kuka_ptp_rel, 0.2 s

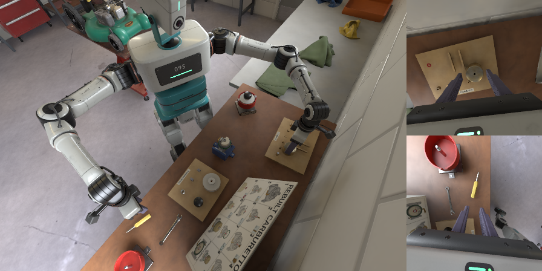R joints 115 46 -121 73 -70 84 -84, 545 -360 142, 0 0 -100, -96 -27 0, 32. L joints 86 44 -86 65 87 -90 49, 575 349 66, 0 0 -100, 46 -89 0, 73. Torso joints 395. Base. Camera 782 -146 864, -49 16 -86, 42 90 -7

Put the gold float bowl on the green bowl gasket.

L: PTP_REL {A1 -1.09, A2 -0.19, A3 -0.05, A4 -0.21, A5 -0.40, A6 1.07, A7 -0.01}
